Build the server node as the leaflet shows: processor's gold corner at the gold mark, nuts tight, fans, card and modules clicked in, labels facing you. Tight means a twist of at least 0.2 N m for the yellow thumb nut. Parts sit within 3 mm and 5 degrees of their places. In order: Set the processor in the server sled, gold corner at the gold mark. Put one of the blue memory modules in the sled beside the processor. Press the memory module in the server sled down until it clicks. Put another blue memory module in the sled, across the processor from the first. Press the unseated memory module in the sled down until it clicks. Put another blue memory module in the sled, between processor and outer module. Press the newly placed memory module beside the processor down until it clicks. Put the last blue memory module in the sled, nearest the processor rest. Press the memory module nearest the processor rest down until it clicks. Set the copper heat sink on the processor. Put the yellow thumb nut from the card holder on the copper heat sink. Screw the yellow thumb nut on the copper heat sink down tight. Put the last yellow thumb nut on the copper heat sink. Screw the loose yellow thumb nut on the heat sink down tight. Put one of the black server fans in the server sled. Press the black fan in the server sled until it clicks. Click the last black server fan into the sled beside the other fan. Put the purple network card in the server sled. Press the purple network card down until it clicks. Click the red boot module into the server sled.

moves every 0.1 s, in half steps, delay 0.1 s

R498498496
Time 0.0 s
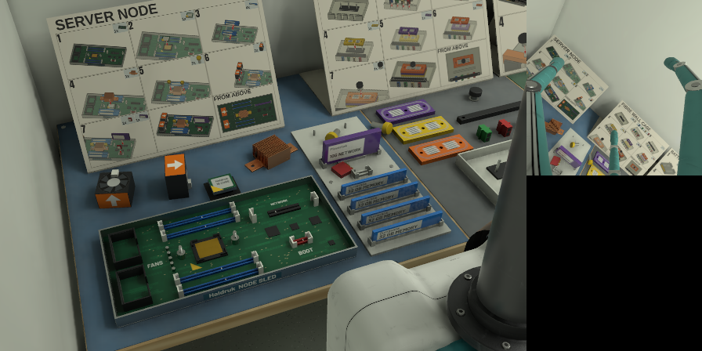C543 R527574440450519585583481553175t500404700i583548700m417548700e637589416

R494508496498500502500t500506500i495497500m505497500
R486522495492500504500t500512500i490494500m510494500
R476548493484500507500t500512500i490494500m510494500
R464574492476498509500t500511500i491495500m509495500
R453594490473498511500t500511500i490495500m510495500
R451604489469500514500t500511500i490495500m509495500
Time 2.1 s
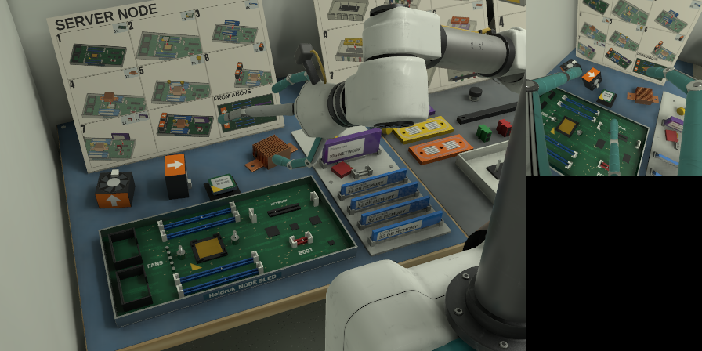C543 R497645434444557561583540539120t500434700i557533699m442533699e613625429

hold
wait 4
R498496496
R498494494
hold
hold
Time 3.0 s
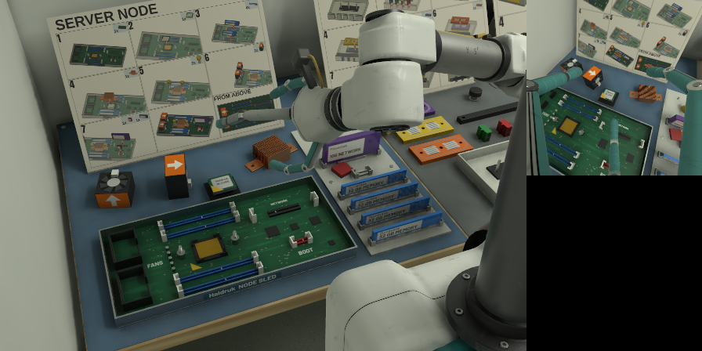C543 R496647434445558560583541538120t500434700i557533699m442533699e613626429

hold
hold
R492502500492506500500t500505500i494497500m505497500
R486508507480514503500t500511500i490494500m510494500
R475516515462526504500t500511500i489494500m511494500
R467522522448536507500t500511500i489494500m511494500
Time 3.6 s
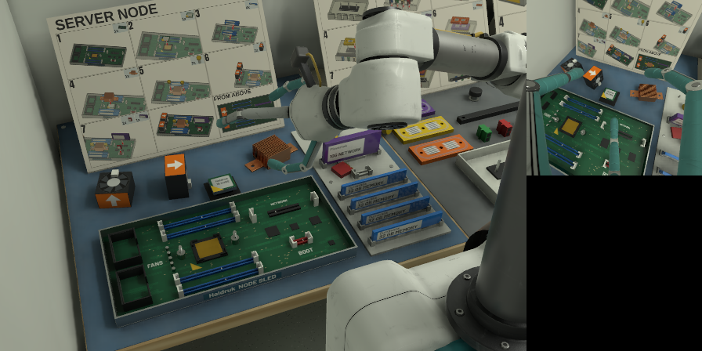C543 R495647434446560559584543534108t500439700i552530699m447531699e611626430

R461528524440546505500t500512500i489494500m511494500
R459530526436552505500t500512500i490494500m510494500e424516508
R459534526438556501500t500511499i496497500m509495500
R459534528440558499500t500505500i496497500m504497500
R459536528444560497500t500505499i494496499m506496499e422500504
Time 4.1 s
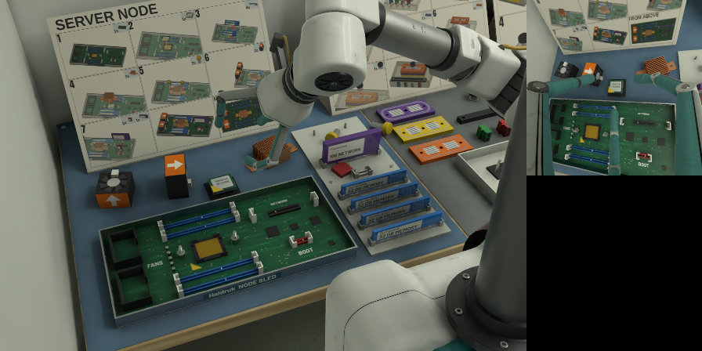C543 R489654439460579546586550489071t500458699i537521699m464521699e596629432

R457538528446562495500t500520496i473485494m525486494e428484504
R457538528450564493500t500501500i499499500m502499500e430462504
R457538528451566489500i506504502m494504502e430452502
R458540530455568486500e422454498
R460542530459568482500e418460494
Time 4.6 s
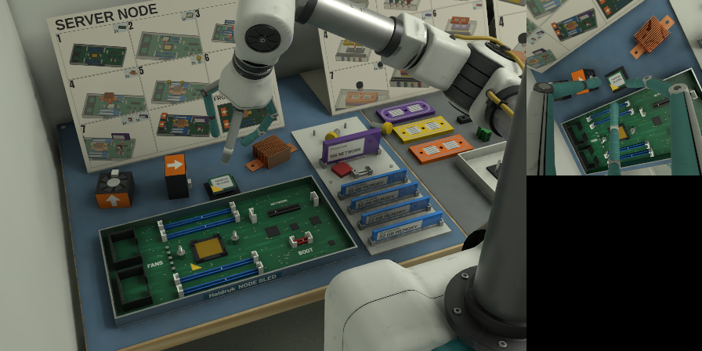C543 R482663443479594525571532437054t500465699i529516699m472516699e580625432

R461546528463566482500e415466490
R465546526469558482500e419486484
R475544517479542487500e441500487
R486540509488526493500
R494528502496512496500
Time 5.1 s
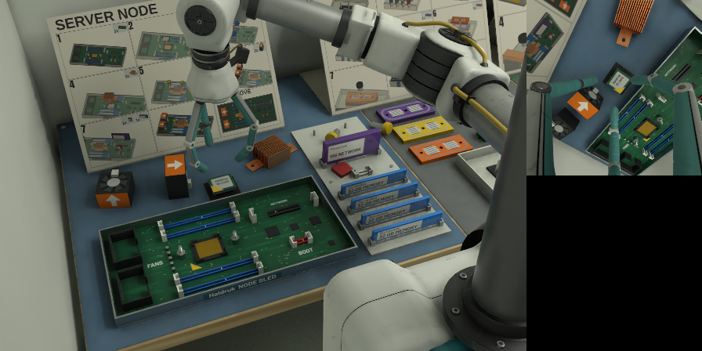C543 R476673448498600505539505408063t500462699i533519700m467519700e564619430

hold
hold
hold
hold
R500508500498500500500
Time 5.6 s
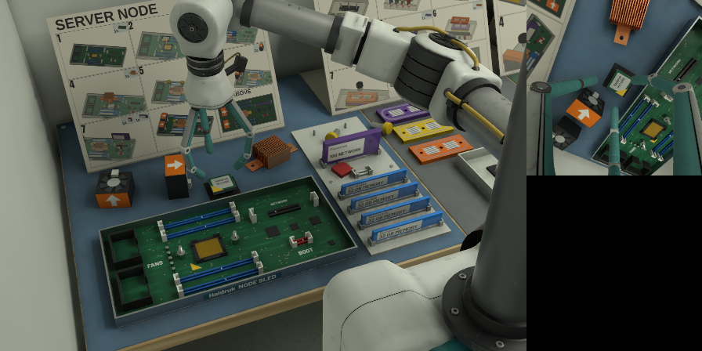C543 R476677448500600503534503406063t500462699i533519700m467519700e562620430

R502518502
R502532504496500500500
R502540504
R500542502496500502500
R500540500
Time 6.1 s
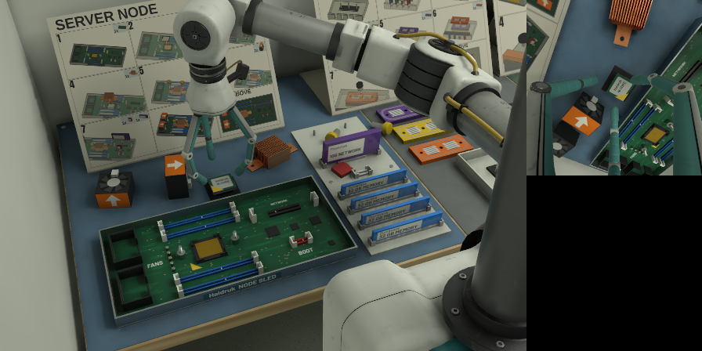C543 R476682449499600501534501406064t500462699i533519700m467519700e563623430

R500530498
R498520498500500500500
hold
hold
R500500498
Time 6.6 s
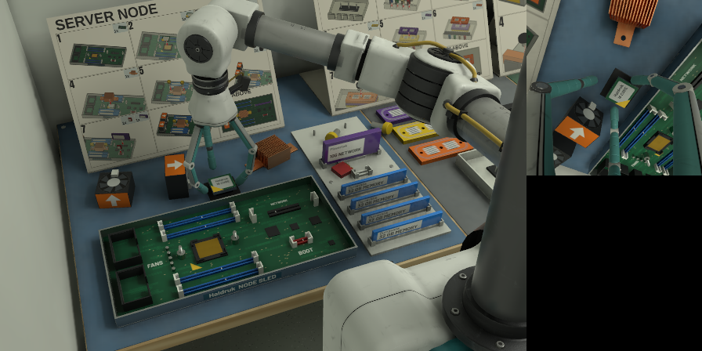C543 R476687449499600500534500406064t500462699i533519700m467519700e563626430

Rt500502500i498498500m502498500
Rt500508500i493496500m507495500
Rt500512500i490494500m511494500
Rt500512500i489494500m511494500
Rt500512500i500500499m501500500
Rt500511500i500501499m500501499
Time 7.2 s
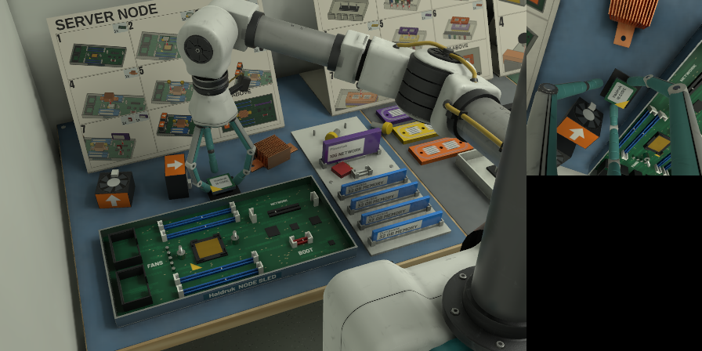C543 R476687449499600500534500406046t500474699i528515700m473514700e563626430

Rt500503500i496499499m504499499
Rt500500499i490495499m510495498
Rt500503498i485492497m516492497
Rt500507497i482492495m518492495
hold
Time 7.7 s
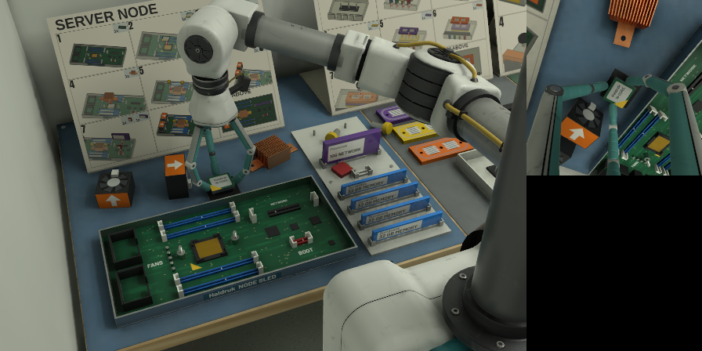C543 R476687449499600500534500406038t500482698i527512700m474511700e563626430

Rt500504498m517494495
hold
hold
Rt500504499m517495496
hold
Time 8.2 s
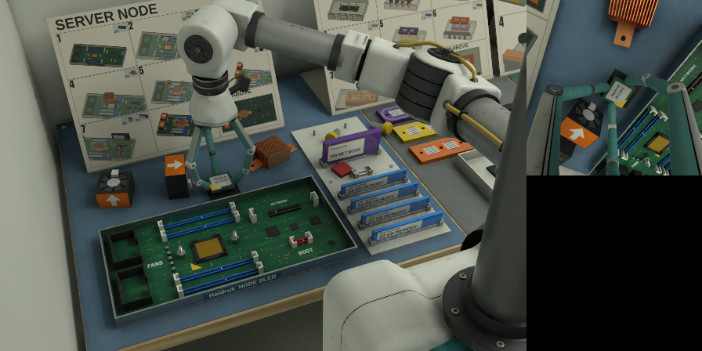C543 R476687449499600500534500406036t500484697i527511699m474510700e563626430

Rm518496496
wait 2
R498490496
R498480494m518496495
R497466476
R495456452t500503499
R492452418498500500500
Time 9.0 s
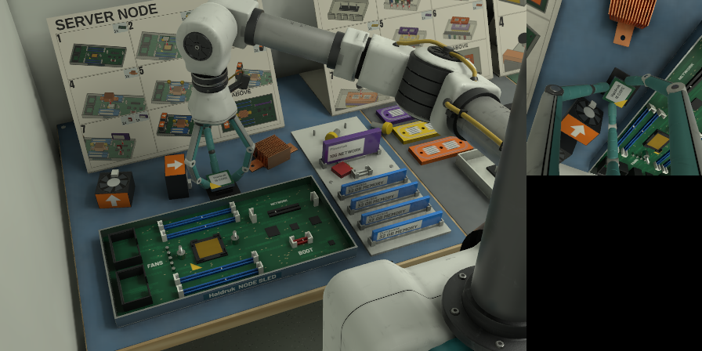C543 R476685449499600500534500406036t500484697i527511699m474511700e563625430

R490458390e496476502
R489470372496500498500e492482498
R489484364e488488497
R489502362496500498500e484488497
R489516370496502498500e480496495
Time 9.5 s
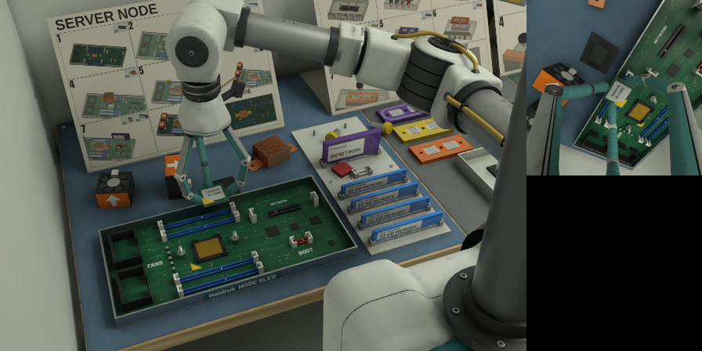C543 R474678429499600499534499406036t500483697i527511699m474510699e562622430

R493530398
R494536430
R498528462i482496496
R499516484
hold
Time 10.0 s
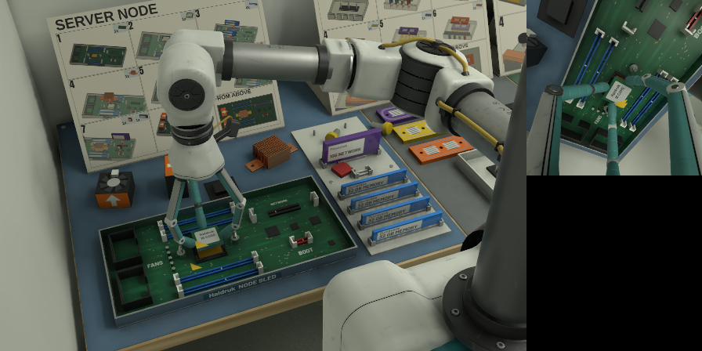C543 R473684410500600497533498406036t500483697i527511699m474510699e559623429

hold
hold
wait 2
Rm519497495
R498498498500500498500
R498500500502498496500
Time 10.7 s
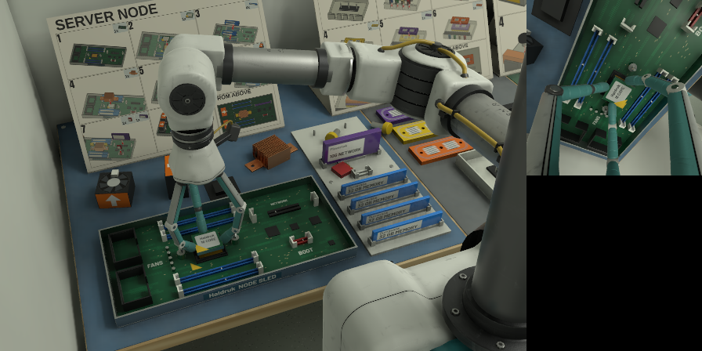C543 R473684409500600497533497406036t500484697i527511699m474511699e559623429

R498502500t500503500m518496495
R500506500
R500510498502500498500
R500512498
Ri481496495
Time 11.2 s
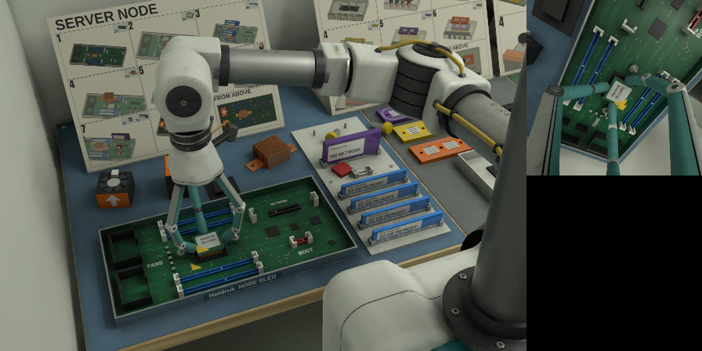C543 R473685410502600498534497406036t500484698i527511700m475511699e558623428

hold
R500502496
hold
hold
hold
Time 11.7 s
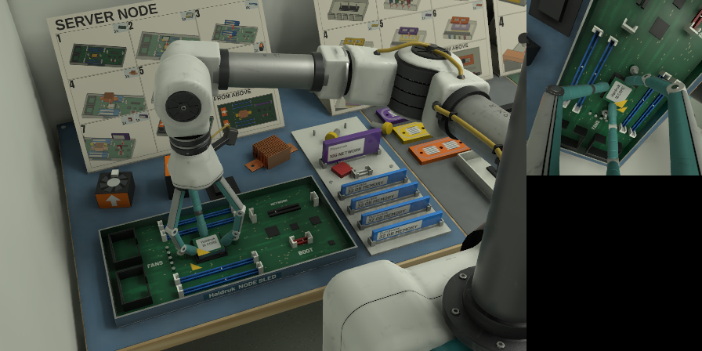C543 R473687410502600498534498406036t500484698i527511699m475511699e558624428

hold
hold
R500500498
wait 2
R498500500t500501499i490498498m509498498
Rt500499500i500499500m501500500
R498500502i501500500m499500500
R498500502t500498500i501501500m499501500
R498500504t500498500i501501500m498501500
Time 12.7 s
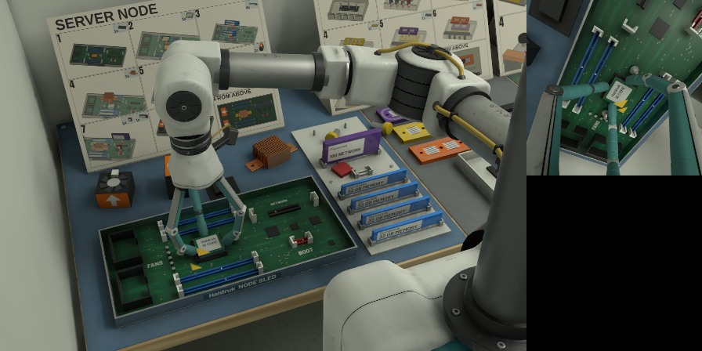C543 R473687410502600498534497406039t500483698i529512700m474511699e558624428

Rt500497500i502502500m498501500
R496498502t500487501i506505500m493505500
Rt500484502i507507500m491507501
R498498498i508507500m491508501
Rt500494501i506506500m497504501
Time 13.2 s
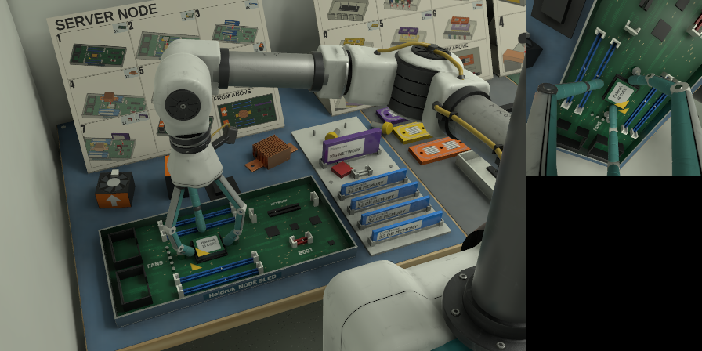C543 R473687411502600498534497406056t500470699i532517700m467517699e558624428

Rt500493501i503503500m500501500
Rt500492501i499500500m503498500
R498494500i497497500m504497500
R498484500t500491501i495497500
R506472504t500490501i495497500
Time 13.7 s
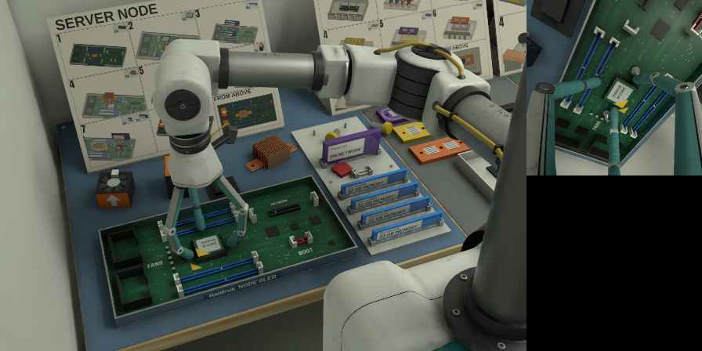C543 R473687410502600498534497406063t500466699i536521700m467519700e558624428

R522460509t500498500
R549454519t500508500i496498500m505497500
R578458532t500512500i493496500m510494500
R602466543t500513499i491492500m511494499
R619474548500500500500t500502499i499498500m502499499
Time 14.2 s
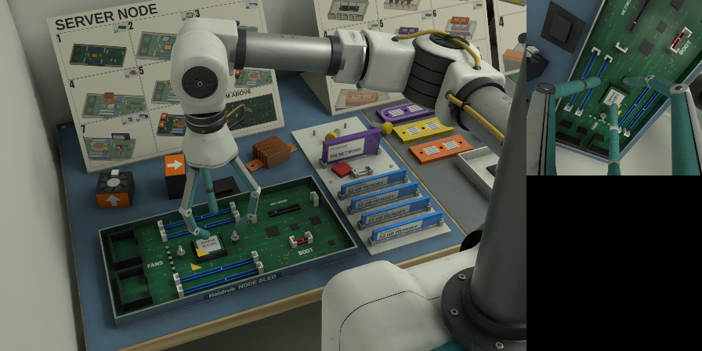C543 R481679414502600498534498406049t500469700i527516700m474514700e564621430

R627476551502500500500t500506499i493496499m507496498e635470517
R629478551t500502500i498499500m502499500e639464509
R629478553502500500500t500504500i496498500m503498500
R629480551t500499500
R629482553t500504499i494497498m506497498
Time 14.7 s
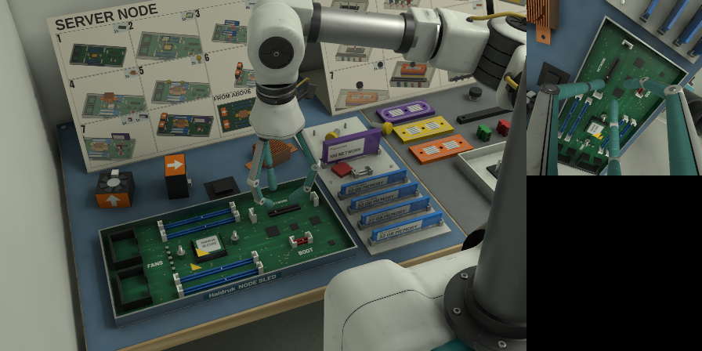C543 R507675425501600499534499406035t500475699i521512699m480511699e591616433

R629482553500500500500t500501500i499499500m501500500
R629482553t500501500i498499500m501499500
R629484553502500500500t500504499i494496499m505497499
R625486552t500499500i500500501m499500500
R617492548502500500500t500503500i496498499m504498499
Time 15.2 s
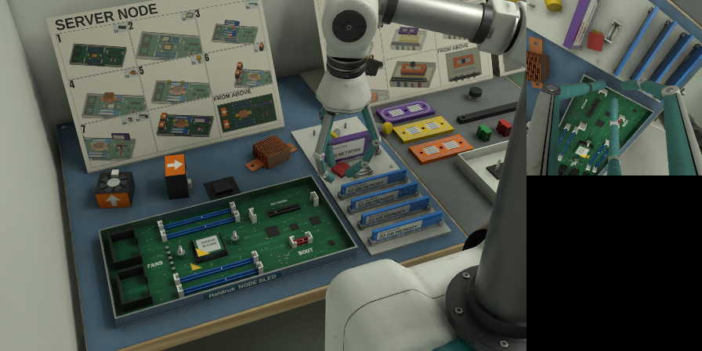C543 R533672437500600500534500406024t500479698i515508698m485508698e617615429

R596502539t500499501i505503501m496503501
R563516525m497502501
R533520512t500499501i504502501
Rm498501501
hold
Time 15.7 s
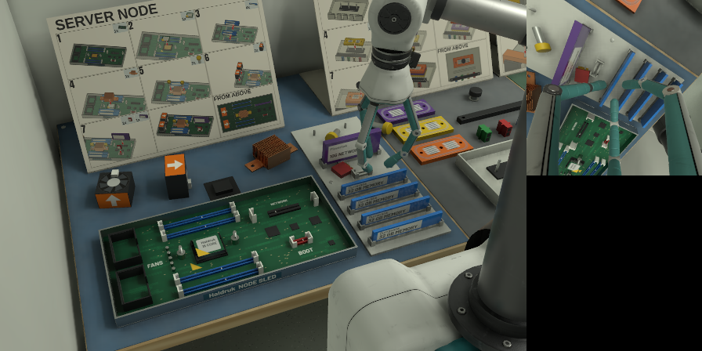C543 R548674443500600500534500406031t500478699i519511699m482511699e633615422

R500500498
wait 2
R498506496
R498518496
R500530496500502502500
R500540498
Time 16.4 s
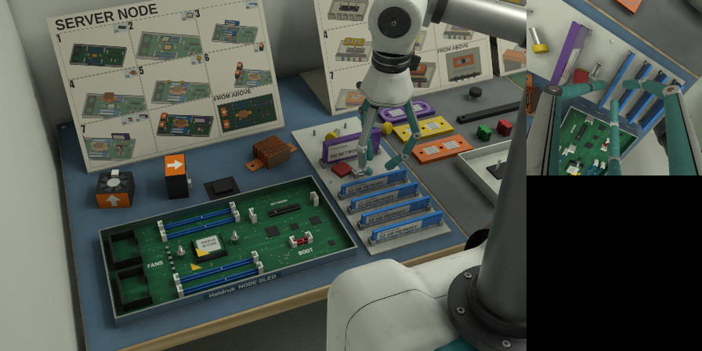C543 R549676443500600500534500406032t500478700i519511700m481511700e633616422

R500540498
R500536496e508510496
R500526498
R500516498500500500500
hold
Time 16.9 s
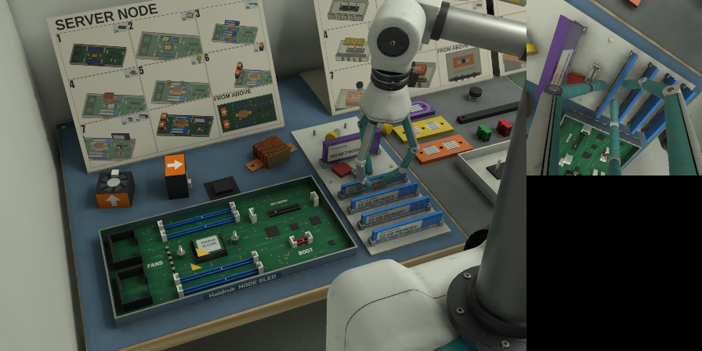C543 R549683443499600500533500406032t500478700i519511700m481511700e635619421

R498502498
hold
Rt500506500i495497500m505497500
Rt500512500i490494500m510494500
Rt500512500i489494500m510494500
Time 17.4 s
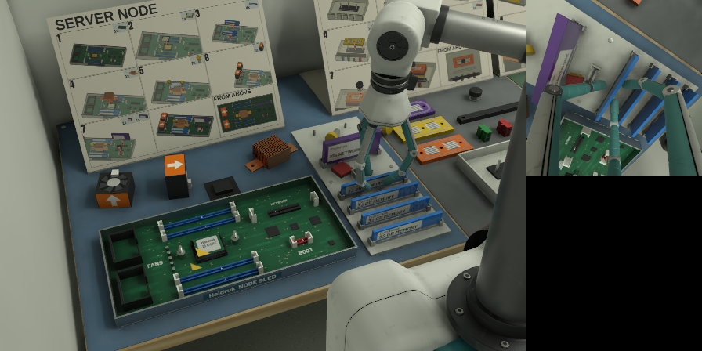C543 R549685444499600500533500406029t500479700i518510700m482511700e635619421

Rt500504498i495497498m505497498
Rt500510496i487492495m513492495
Rt500518493i479487490m522487490
Rt500522492i475485488m524485488
Rt500520492
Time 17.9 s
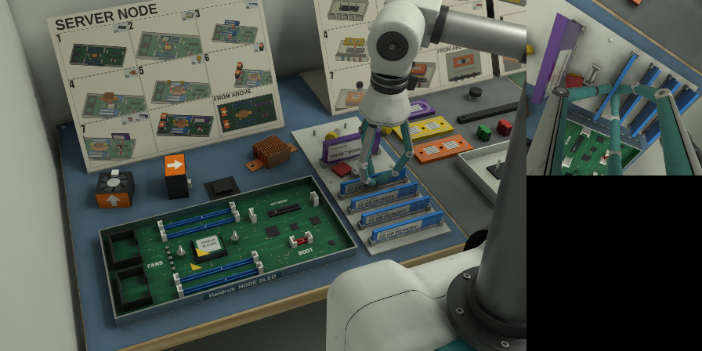C543 R549685443499600500533500406003t500491698i505505698m495505697e635619421

Rt500520492m521485489
hold
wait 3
R498494498
hold
hold
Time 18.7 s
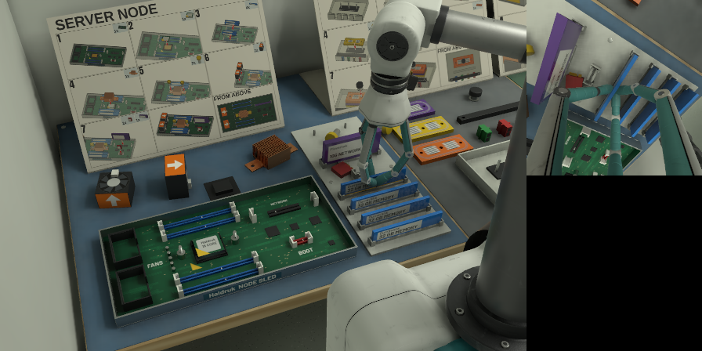C543 R549685443499600500533500406002t500492698i504505697m496505697e635619421

hold
hold
R498490498
R496482498
R488468495
R473460489
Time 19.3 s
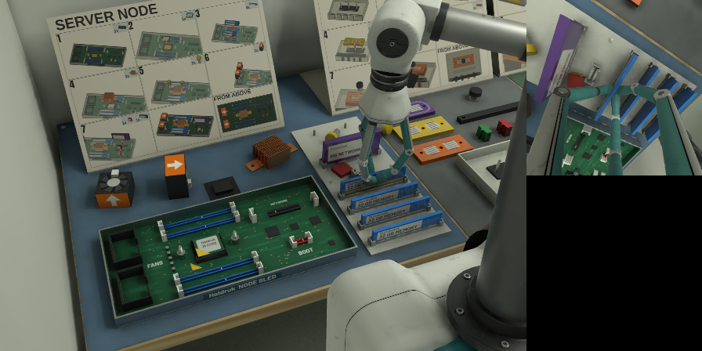C543 R548683444499600500533500406002t500492698i504505697m496505697e634619421

R443458479
R414460470
R390466464
R374470459
R367476455
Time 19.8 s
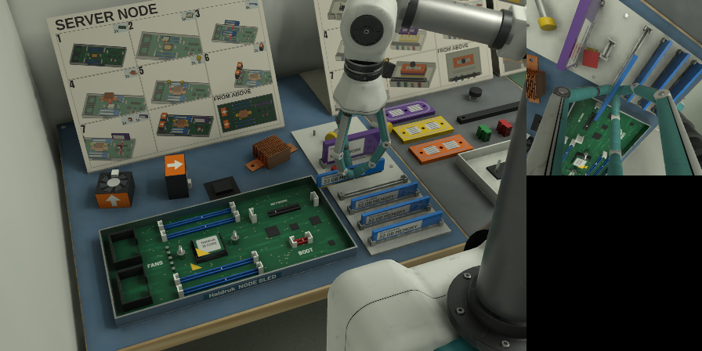C543 R535676439499600500533500406002t500492698i504505697m496505697e624616426

R365480455
R365484455
R365488455e373488517
R365492453
R365496453
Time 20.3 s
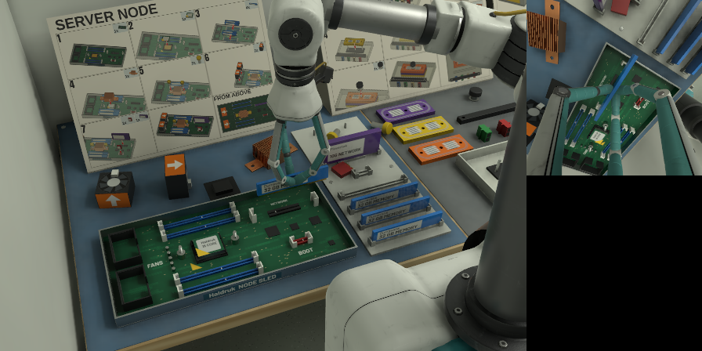C543 R508673431500600500533500406002t500492698i504505697m496505697e598615433

R365502453
R365506455
R365510455
R374514457
R400522465
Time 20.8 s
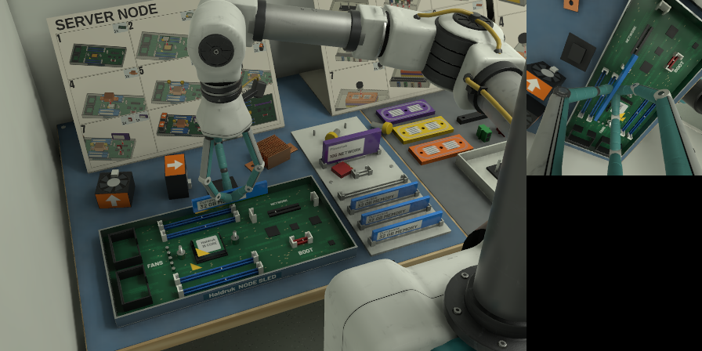C543 R481674422500600500533500406002t500492698i504505697m496505697e571613432

R433528478
R465522488
hold
hold
R500500496
